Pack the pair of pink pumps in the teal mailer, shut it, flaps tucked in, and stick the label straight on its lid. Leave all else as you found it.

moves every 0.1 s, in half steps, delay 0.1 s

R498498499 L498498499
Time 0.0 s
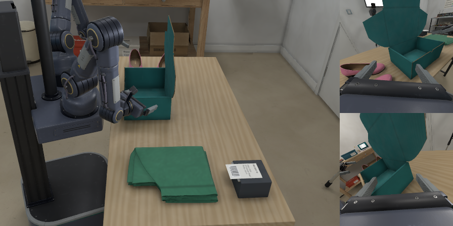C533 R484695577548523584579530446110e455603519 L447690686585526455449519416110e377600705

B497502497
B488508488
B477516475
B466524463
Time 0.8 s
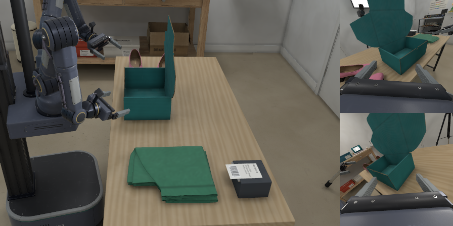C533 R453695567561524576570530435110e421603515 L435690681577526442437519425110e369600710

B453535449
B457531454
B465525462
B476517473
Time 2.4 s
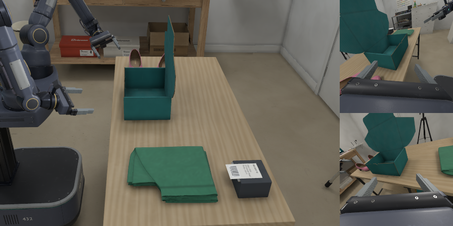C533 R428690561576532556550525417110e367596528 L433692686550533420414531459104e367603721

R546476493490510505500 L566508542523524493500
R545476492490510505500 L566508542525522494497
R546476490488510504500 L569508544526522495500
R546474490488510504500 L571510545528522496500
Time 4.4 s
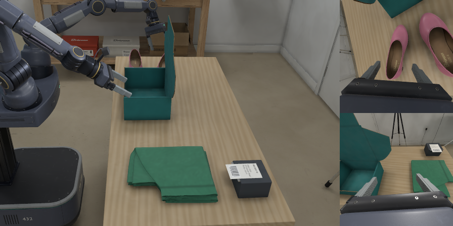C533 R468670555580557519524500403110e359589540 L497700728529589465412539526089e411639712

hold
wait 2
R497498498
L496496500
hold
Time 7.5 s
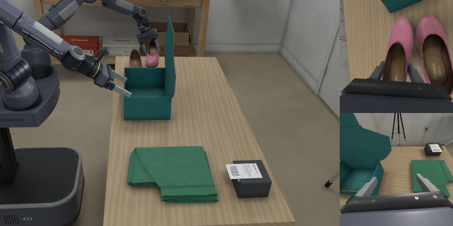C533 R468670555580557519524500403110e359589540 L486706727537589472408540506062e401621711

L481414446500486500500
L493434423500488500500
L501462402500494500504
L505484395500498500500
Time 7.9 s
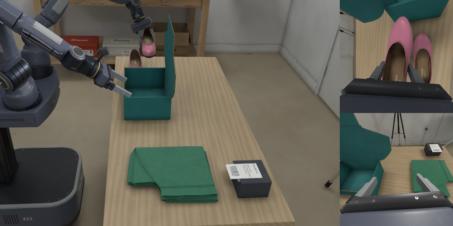C533 R468670555580557519524500403110e359589540 L481689718540589476408540495061e391606703

L508498390
L507498388
L508500390499498502500
L508500390e510490441
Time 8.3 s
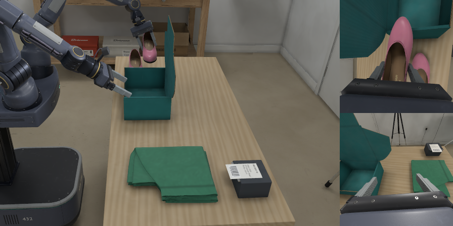C533 R468670555580557519524500403110e359589540 L483688695540589477408539494062e391601694

L507500392
L507500392
L508498390
L507498392498498499500
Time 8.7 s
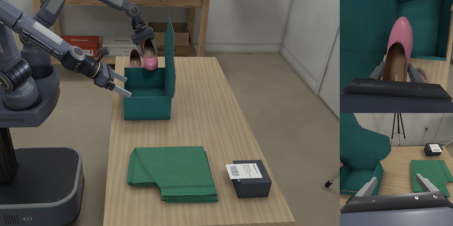C533 R468670555580557519524500403110e359589540 L485688672539589477408539493062e393600682

L508498390
L507500392
L508500390
L506498401501498498500
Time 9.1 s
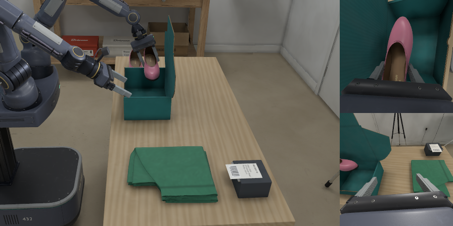C533 R468670555580557519524500403110e359589540 L488689648540589477408539492062e395600669

L503498437
L500496477
hold
hold
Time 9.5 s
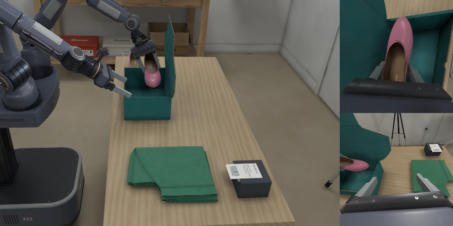C533 R468670554580557519524500403110e359589540 L489689634541589478409540491062e396602659

hold
hold
L498498503
L499498506
hold
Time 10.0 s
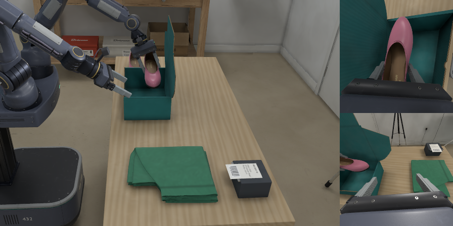C533 R468670555580557519524500403110e359589540 L489689634540589478409539491062e396602659

hold
hold
L508538502
L517580503
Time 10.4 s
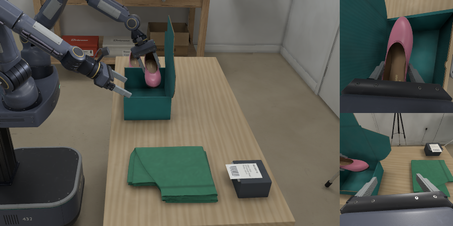C533 R468670555580557519524500403110e359589540 L489689635541589478409540491062e396602660

L521604503
L517596503
L510592503
L506586501
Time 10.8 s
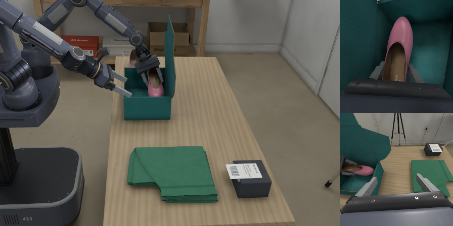C533 R468670555580557519524500403110e359589540 L493711635540589478408539491062e405611659

L503566502
L502542501500500500517
R497498501 L499520502
hold
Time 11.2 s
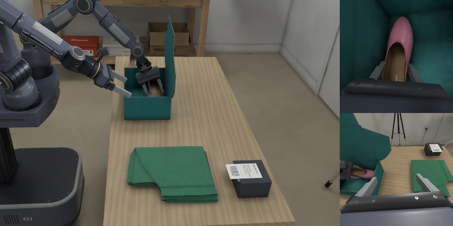C533 R468670555580557519524500403110e359589540 L495724635540589478408539491062e412620659

L497500501
hold
hold
hold
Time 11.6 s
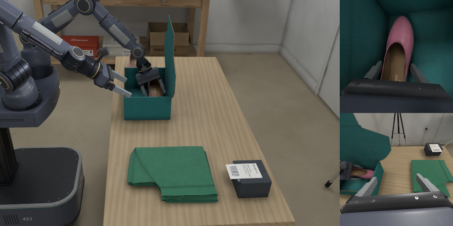C533 R468670554580557519524500403110e359589540 L494724635540589478409539491079e412620659

hold
hold
L479456511
L462416521
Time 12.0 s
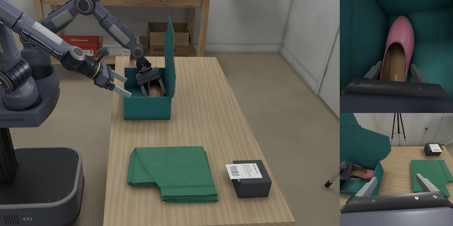C533 R468670554580557519524500403110e359589540 L494724635540589478408539491079e412620659

L453392528
L453402532499500502500
L455412548497500505500
L459432569496500511503
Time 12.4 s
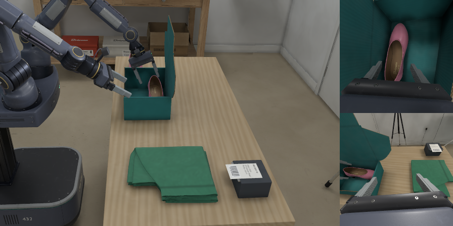C533 R468670554580557520524500403110e359589540 L485703641540589478408539491079e401606663

L467460590494500517500
L473480603492498521504
L475492611489498522500
L473496610490498520500
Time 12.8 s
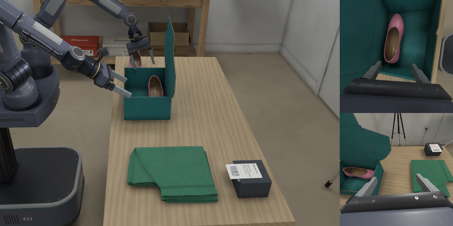C533 R468670555580557520524500403110e359589540 L478696660529592473404527488083e394600676

L475498607494498517500
L475502607495500516503
L474506608494500513500
L473508607494498510500
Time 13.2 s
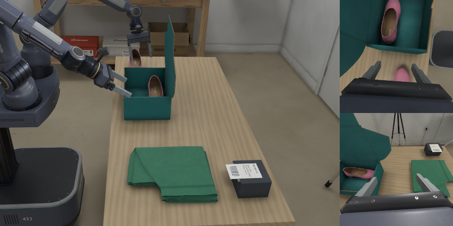C533 R468670555580557519524500403110e359589540 L473696683518593468402514487086e395602688

L473510607497498510500
L473512607498500508500
L472514609498500508500
L471512606497500510504
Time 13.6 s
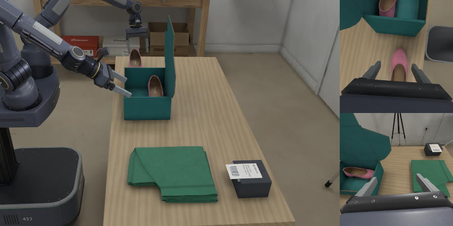C533 R468670555580557519524500403110e359589540 L467698706512593465401507486086e395607698

L471512606497498510500
L473510598498498508500
L484506561497500505500
L493502524
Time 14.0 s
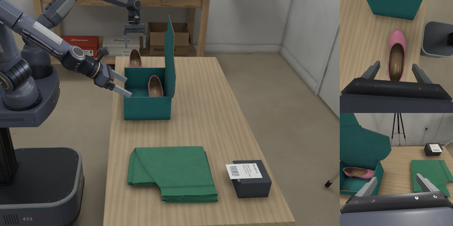C533 R468670555580557519524500403110e359589540 L461701727506593463401501485090e397614708

hold
hold
hold
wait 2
L499498497
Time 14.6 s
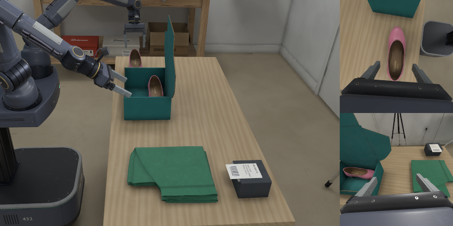C533 R468670555580557519524500403110e359589540 L461701728506593463401500485090e398616710

L500498496
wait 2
L498498499
hold
L498504496
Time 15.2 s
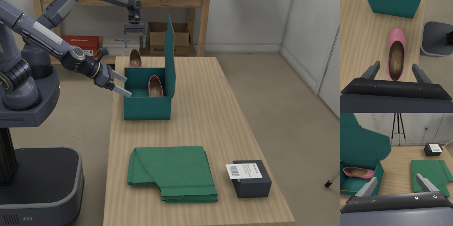C533 R468670555580557519524500403110e359589540 L461701728506593463401500485090e398616709

L500538484
L505576468
L506598459
L504594463
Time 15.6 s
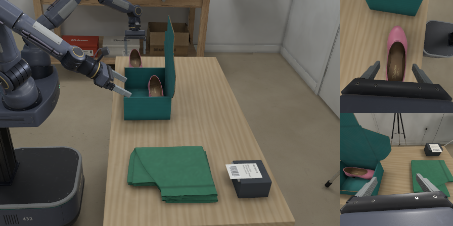C533 R468670555580557519524500403110e359589540 L462712723506592462401500485090e400618709

L501574471
L501546482501500498467
L501522491
hold
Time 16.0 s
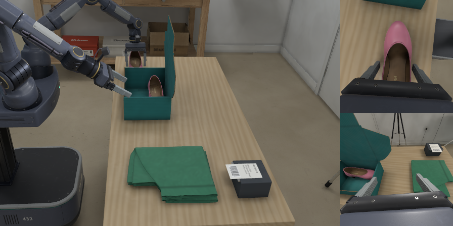C533 R468670555580557519524500403110e359589540 L463726718506593463401500485090e405624709

L498500499
hold
hold
hold
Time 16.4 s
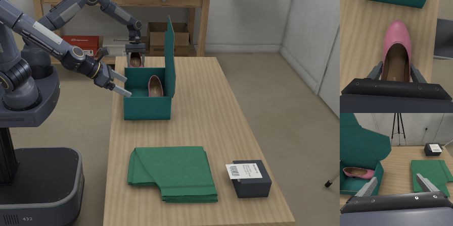C533 R468670555580557519524500403110e359589540 L463726718506593463401501485068e405624709

hold
hold
hold
L498468499500502500500
L498434499500502500490
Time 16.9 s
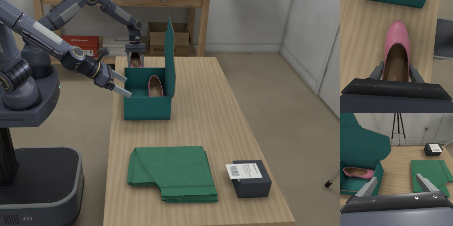C533 R468670555580557519524500403110e359589540 L463726718506593463401500485064e405624709

L500406500500504500500
L498396499500506500500
L498392499
L500396493500504500500
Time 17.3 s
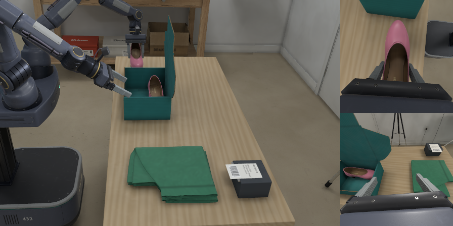C533 R468670555580557519524500403110e359589540 L463709718505593463401500488063e400616706

L502410469
L504428439
L505460414
L506486401
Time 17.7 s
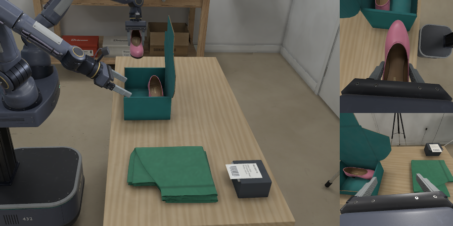C533 R468670555580557519524500403110e359589540 L464691711504593463401500490063e395608701

L506500396
L507500395
L507500395
L506500396
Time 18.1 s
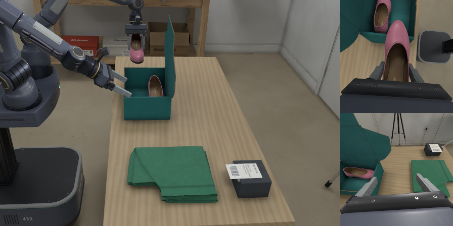C533 R468670555580557519524500403110e359589540 L466690690504593463401500490063e394603693

L507500395497502501500
L507498395
L507498395
L506500396
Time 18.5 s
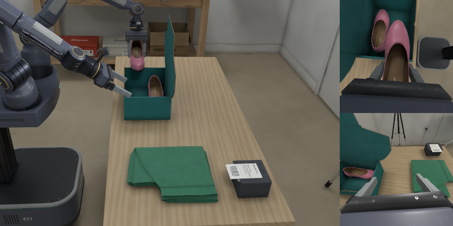C533 R468670555580557519524500403110e359589540 L468690668503593462400500490063e395602685

L506500396
L508498397
L508498397
L507500404
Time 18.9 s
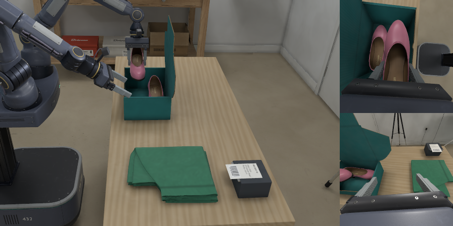C533 R468670555580557519524500403110e359589540 L470690645503593462400500490063e397603675

L503498437
hold
hold
hold
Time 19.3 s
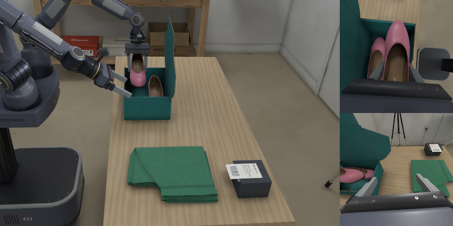C533 R468670554580557519524500403110e359589540 L472691632503593463400500490063e399604668

hold
hold
L498498503
hold
L498498503
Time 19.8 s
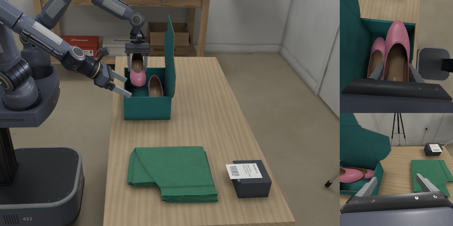C533 R468670554580557519524500403110e359589540 L472691632503593462400500490063e399604668

hold
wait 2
L497540501
L497582501
L499602502
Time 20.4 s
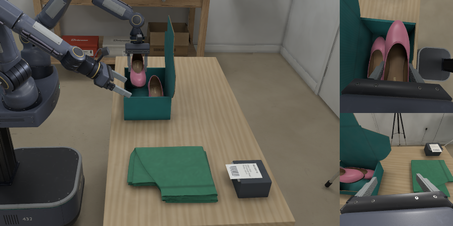C533 R468670554580557519524500403110e359589540 L471693632504593462400500491063e400605668

L499592502501500498500
L496592502
L497588501
L499564502
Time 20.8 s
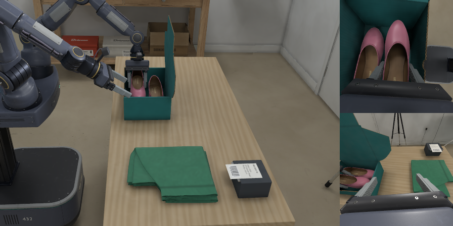C533 R468670554580557519524500403110e359589540 L471715632504593463400500491063e408613667

L499540502500500500516
L497520501
hold
L497500501
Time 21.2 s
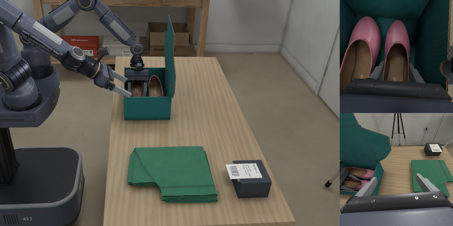C533 R468670554580557519524500403110e359589540 L471726632503593463400500490069e412619667

hold
hold
hold
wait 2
R515494507501488498500 L499454518
